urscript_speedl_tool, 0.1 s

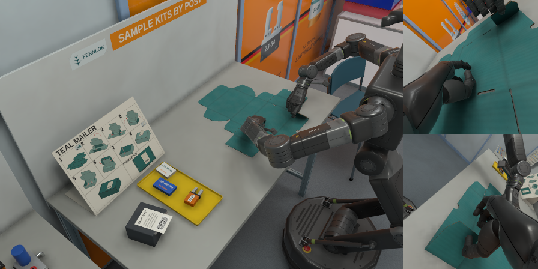R 450 1082 1353, -6 99 -10, -53 -11 -84, 28, tips 13 18 106, 16 78 107, 6 43 74, -10 40 66, -22 39 59. L 262 1136 1296, 10 95 28, -32 30 -90, 0, tips 32 -78 94, 29 -112 120, 6 -41 64, -10 -37 59, -22 -38 54. Base. Camera 1125, -1 66 75, 100 2 0

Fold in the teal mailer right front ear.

speedl(in_tool([0.001, 0.046, 0.124, 0.00, 0.00, 0.00]), a=5) # right
rq_move(175) # right
set_thumb([0.015, -0.009, 0.013]) # right
set_index([0.000, 0.000, 0.000]) # right
set_middle([0.000, 0.000, 0.000]) # right
set_ring([0.000, 0.000, 0.000]) # right
set_little([0.000, 0.000, 0.000]) # right
speedl(in_tool([0.000, 0.000, 0.000, 0.00, 0.00, 0.00]), a=5) # left
rq_move(255) # left
set_thumb([0.000, 0.000, 0.000]) # left
set_index([0.000, 0.000, 0.000]) # left
set_middle([0.000, 0.000, 0.000]) # left
set_ring([0.000, 0.000, 0.000]) # left
set_little([0.000, 0.000, 0.000]) # left
set_base([0.000, 0.000, 0.00])
